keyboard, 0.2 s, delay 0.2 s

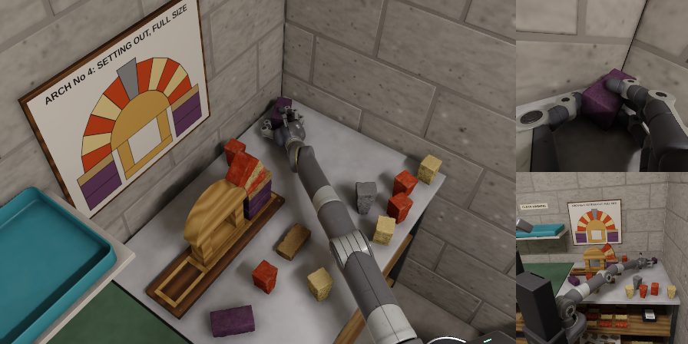R 72 1338 1357, -24 26 94, 95 -14 28, 65, tips 0 -42 175, 30 15 174, 0 47 178, -30 37 179. Base. Camera 1376, 0 77 64, 100 1 0

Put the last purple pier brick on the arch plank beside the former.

> d2 r1 s5 x19 thumb 0 1 0 index 0 -1 0 middle 0 -1 0
